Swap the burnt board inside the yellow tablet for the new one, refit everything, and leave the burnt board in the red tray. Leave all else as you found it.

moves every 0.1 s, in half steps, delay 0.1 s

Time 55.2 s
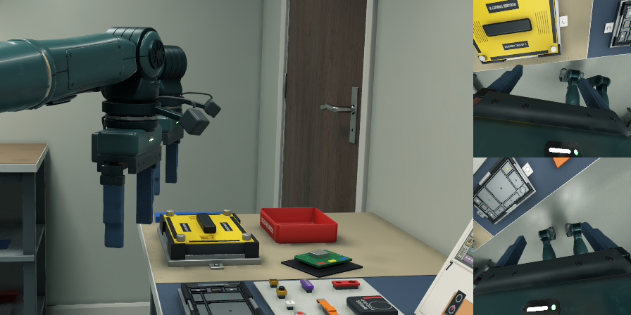C508 R470556458500600501485501401110e437511391 L470560553500600500484500401110e409517598

hold
B500501501
B502504502
B503507504
B505511506
B507515508
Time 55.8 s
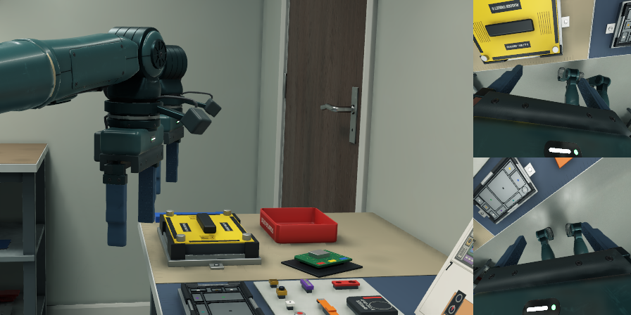C508 R471556460500600501485501401110e438511393 L470560555500600500485500401110e409517600

B509519510
B510522512
B511525513
B512528515
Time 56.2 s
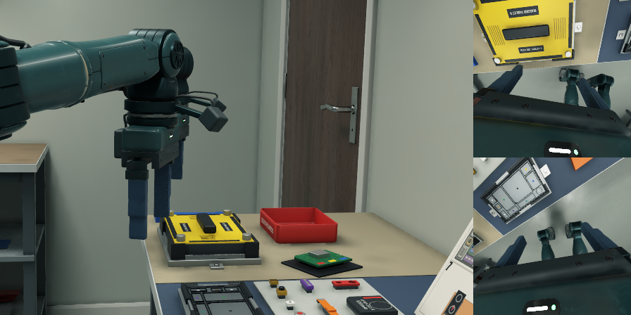C508 R476556470500600501488501401110e445511402 L472560565500600500488500401110e410517608

B513530517
B514533518
B515535519
B516537520
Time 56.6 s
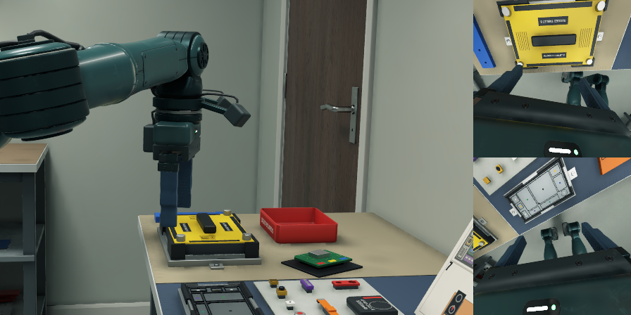C508 R483556487500600501493501400110e455511417 L475560582500600500492500400110e411517622

B517538521
B517539521
B517540522
B517541522
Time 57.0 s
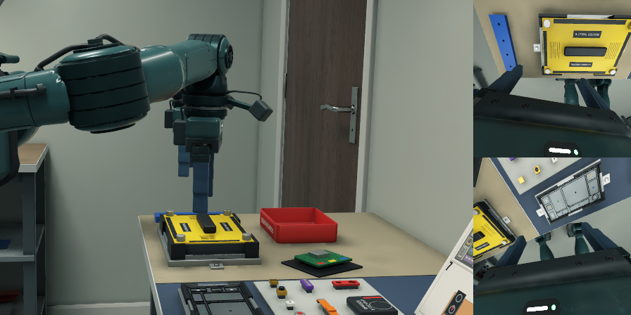C508 R491556509500600501499501400110e468511438 L477560603500600500498500400110e411517640

B518541522
B518540522
B517539522
B517539521
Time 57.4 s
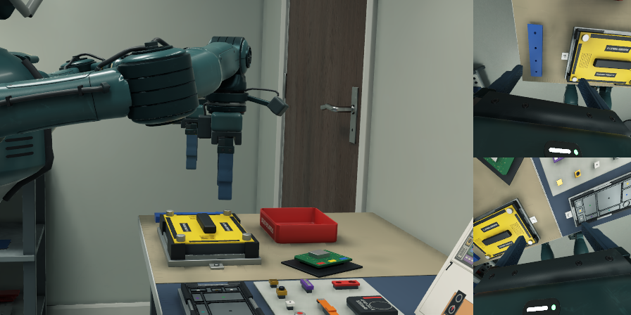C508 R498556533500600500505500400110e479511461 L478561627500600500505500400110e410517658

B516538520
B516536519
B515533519
B514531517
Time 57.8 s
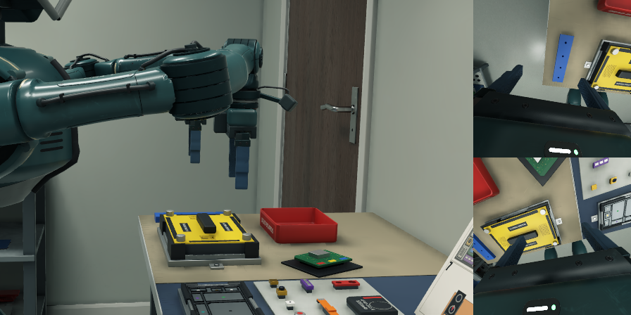C508 R503556556500600500511500401110e489511483 L477561648500600500511500401110e407517676

B512529516
B511526514
B510523513
B509519511
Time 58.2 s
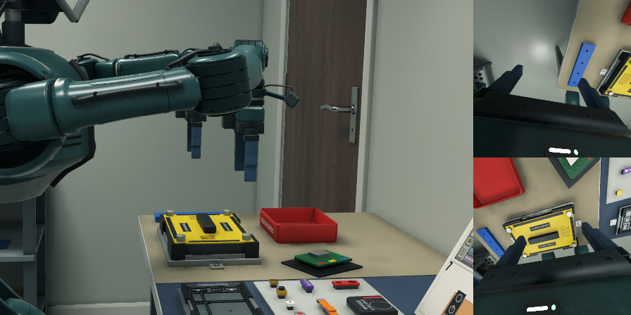C508 R506556574500600500516500401110e495511500 L476561665500600500516500401110e405517689

B507516509
B506512506
B504509504
B502505503
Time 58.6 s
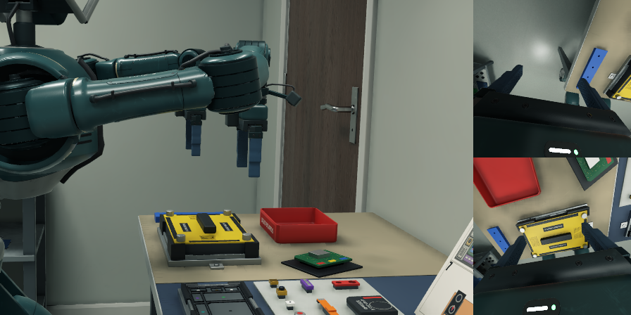C508 R507556585500600500519500402110e499511511 L475561674500600500518500402110e403517697

hold
hold
hold
hold
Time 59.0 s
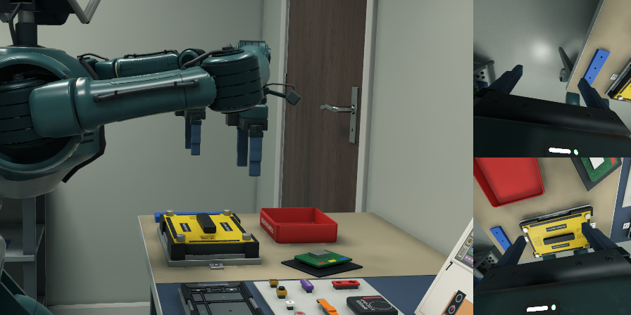C508 R507556586500600501519501402110e499511512 L474560676500600500519500402110e403517698

hold
R501506492500542500500 L497504480500534500500
R499510484500586500500 L497506460500572500500
R500512478500606500500 L496508444500596500500
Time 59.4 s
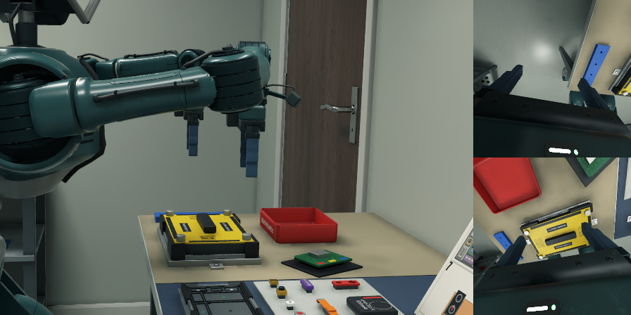C508 R507556585500600500500500400110e499511512 L474561673500600500503500400110e403517698

R499512480500606500460 L496508440500604500460
R501514480500606500460 L495512437500608500460
R499514480500606500460 L494510439500610500460e524488496
R499512480500608500460 L494510439500610500460e527482494
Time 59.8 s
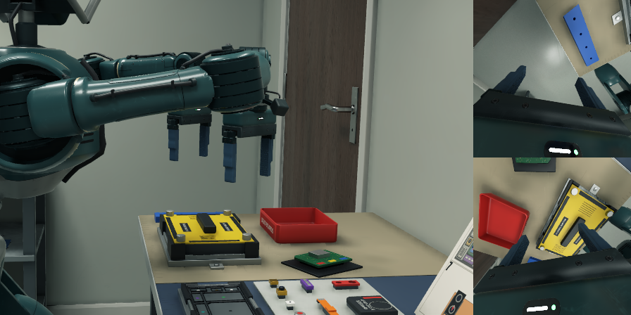C508 R507559581500600501430501428094e499510507 L473563661500600500433500425094e407516698

R499512480500608500460e497490482 L497510438500610500460
R499512480500606500460e496486478 L495510437500610500460
R499512480500606500460 L495510437500610500460
R499512480500606500460 L495510437500610500460
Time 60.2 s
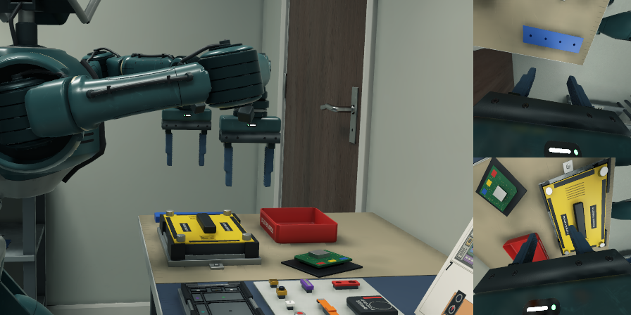C508 R507562577500600500400500497058e499509503 L472565648500600500400500496058e413512697

R499514480500606500500 L495510437500610502500
R501514480500608500500 L497510438500610500500
R501512480500608500500 L496510440500610500500e547486483
R499512480500606500500 L494510439500610500500e550482478
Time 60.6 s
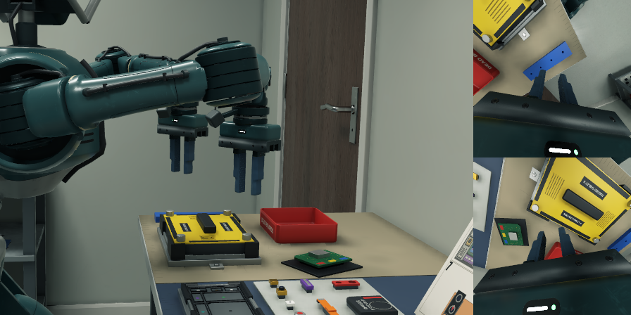C508 R507564573500600500426500568023e498508499 L471567634500600500427500568023e422511694

R499512480500606500500 L495510437500610502500
R499514480498606500500 L495512437500610502500
R501512480500606500500e493486483 L496510440500608500500
R499512480500608500500 L496510440500608500500
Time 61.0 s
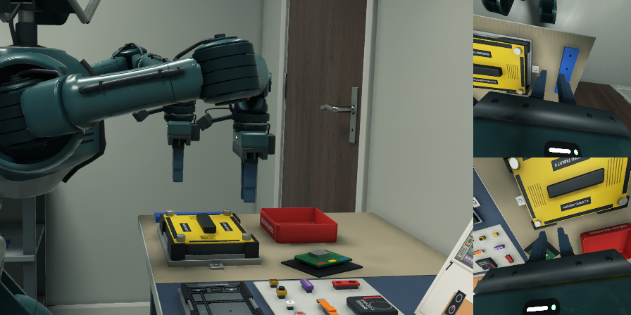C508 R507567569500600500494500600023e497507495 L470570621500600500498500600022e434508689

R499512480500608500500 L495510437500610502500e559496462
R499514480498606500500 L497512438500610502500e557496460
R501514480500606500500 L496512442500604500500e553500460
R499512480500606498500 L495516456500572500500e540506471
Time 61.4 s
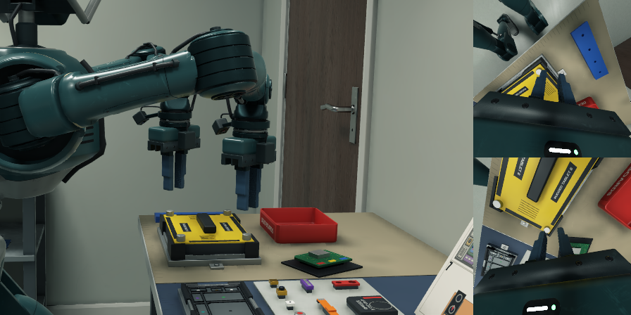C508 R507570564500600500565500576023e496504492 L468572608500600501570500572022e446508682

R499514482500602500500 L498518472500536500500
R499518484500572500500 L499514488
R501522488500536500500
R499516492500512500500
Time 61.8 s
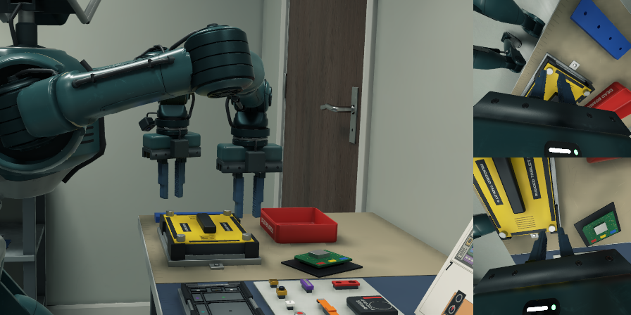C508 R507574561500600500597500524023e495504488 L468575603500600501585500552022e453509676

L500500500
hold
hold
R502508500498500500500 L498514494
R502518498 L497526490
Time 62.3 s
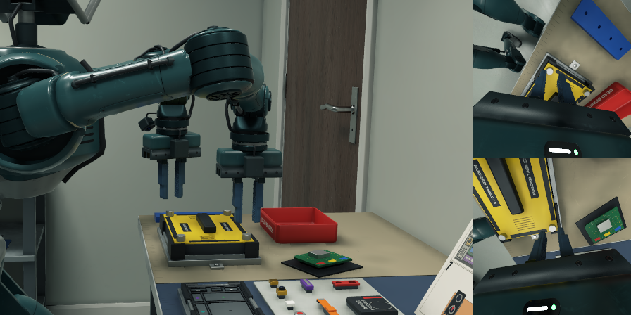C508 R507575560500600500597500523023e495504488 L468575603500600500585500553022e453509676

R502524498 L497528492
R500522500 L498524498
R500520502 L500522500
R500518500 L500518500
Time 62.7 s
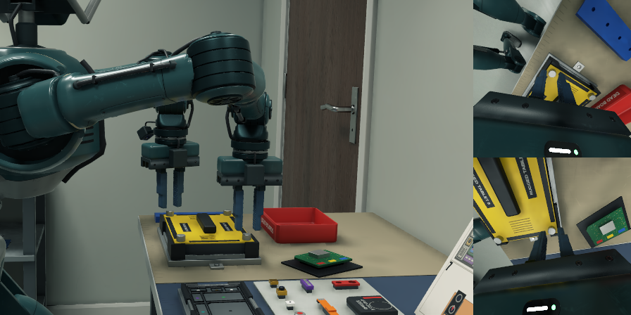C508 R507579560500600500597500523023e495506488 L467580602500600501585500553022e455512675

R500514500 L502514500
R500510500500500500477 L500510500500500500477
R500506500
R500502500 L500502500
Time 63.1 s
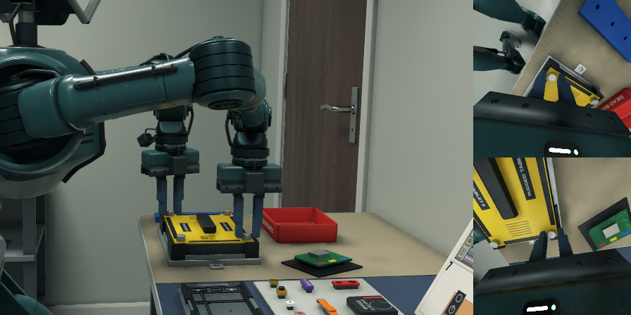C508 R507582560500600499597500522017e496507489 L467583602500600500585500553020e455514675

hold
R500502500500492500500 L500500500498492500500
R500502500500452500500 L500500500498454500500
R500502500502408500500 L500500500500410500500e500496502
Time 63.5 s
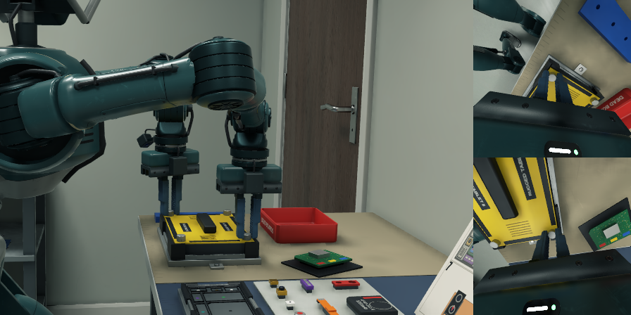C508 R507582560500600499597500524014e496508489 L467583602500600500584500554014e455514675

R500502500502384502500 L500500500500386500500
R500502500500378502500e502510500 L500500500500380498500
R500502500500376502500 L500500500500380498500
R500502500500378502500 L500500500498382498500e498494500
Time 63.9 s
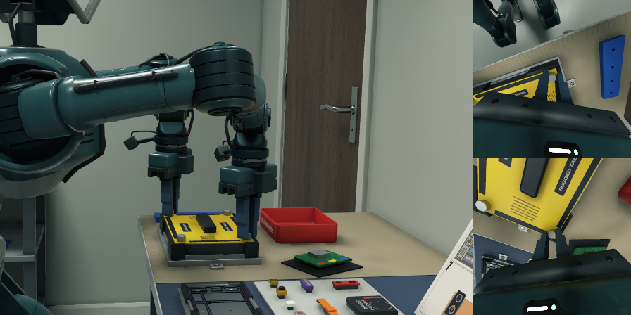C508 R507582560500600500556500583014e496510488 L467583602500600500526500596014e455514675

R500502500498378502500 L500500500498382498500
R500502500498378502500e502506502 L500500500500382498500
R500502500500378502500 L500500500500380500500
R500502500500378500500 L500500500498380500500e500498496
